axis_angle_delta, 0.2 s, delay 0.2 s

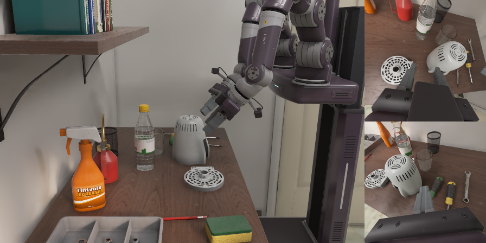R 442 157 904, 70 34 -63, 49 -87 7, 0. L 441 385 916, 61 -22 -76, -18 -97 14, 47. Camera 529 1469 1246, 0 -96 -28, -100 0 1

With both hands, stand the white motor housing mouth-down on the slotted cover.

right position: 0.5 0.3 -0.5
left position: 0.5 -0.2 -0.5; rotation: -0.80 -0.42 -0.43 0.2; gripper: 0.7
